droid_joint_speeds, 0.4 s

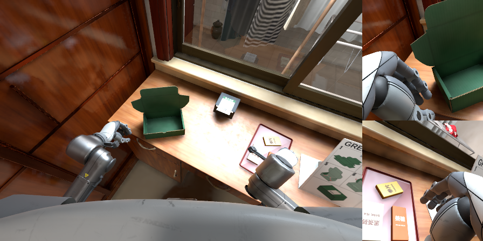R joints -17 39 -38 130 -26 -100 100, 341 -372 156, 8 -11 -99, 52 -84 14, 88, tips 10 -1 134, 25 104 136, 6 103 136, -12 104 132. L joints -18 28 -20 128 6 -56 47, 438 259 154, 14 -33 -94, -98 -19 -8, 16, tips 16 -34 134, 25 -67 135, 7 -67 136, -11 -67 131. Torso joints 932. Base. Head 2 58. Camera 118 3 817, 53 2 -85, 4 -100 0

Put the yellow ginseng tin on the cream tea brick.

[0.51, -0.22, 0.44, -0.70, 0.51, -0.11, 0.13, 0.01, -0.001, -0.010, -0.002, 0.000, 0.006, 0.000, 0.000, 0.007, -0.001, 0.001, 0.007, -0.001, -0.01, 0.00, 0.00, 0.01, 0.00, 0.00, 0.00, 0.85, 0.000, 0.000, 0.000, 0.000, 0.000, 0.000, 0.000, 0.000, 0.000, 0.000, 0.000, 0.000, -0.001, 0.000, 0.000, 0.000, 0.00, 0.00]
